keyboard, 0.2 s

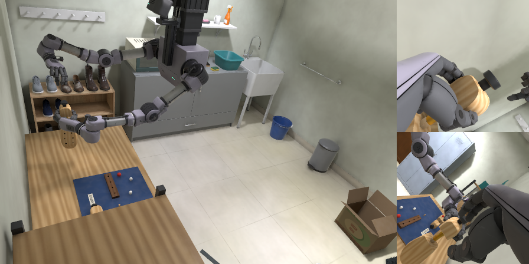R -639 728 1413, 21 87 -44, 71 -45 -54, 54, tips 15 12 125, 24 81 126, 5 81 126, -11 40 66, -27 38 60. L -567 823 1276, -43 -6 90, 90 0 43, 50, tips 16 -15 124, 24 -81 125, 5 -80 125, -12 -43 56, -28 -40 51. Base. Camera 1200, 10 54 84, 98 -18 0

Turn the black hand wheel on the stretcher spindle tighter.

L> x15 B -3 -4 -0.3
